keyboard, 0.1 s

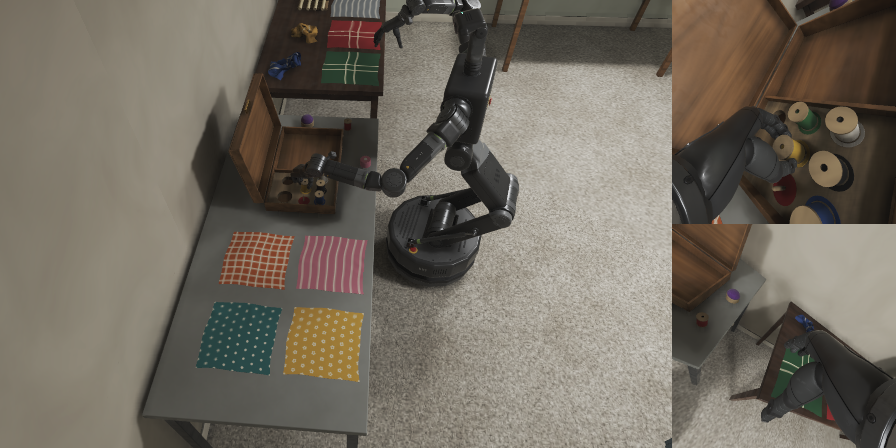R 230 1213 2046, 0 100 0, -99 0 17, 96, tips 15 -12 123, 21 106 124, 4 106 125, -13 107 122, -28 104 102. L -157 1468 1388, -1 100 0, 70 1 -71, 29, tips 15 -24 124, 24 -69 125, 6 -68 125, -10 -43 56, -22 -42 51. Base. Camera 2336, -1 78 62, 100 2 0

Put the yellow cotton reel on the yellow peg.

L> f2 w1 x14
